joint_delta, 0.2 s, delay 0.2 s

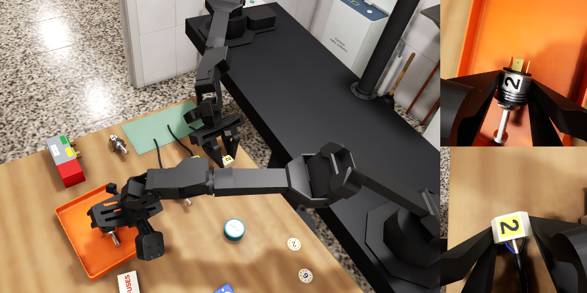R joints 56 51 52 26 54 119, 366 107 17, -5 55 -84, 97 24 10, 31. L joints 25 57 39 2 52 120, 684 172 27, 48 -25 -84, -88 -16 -45, 27. Camera 688 593 752, -34 -55 -76, -89 44 8

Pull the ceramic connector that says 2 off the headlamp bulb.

R500502501502497498495 L500498506501489499495
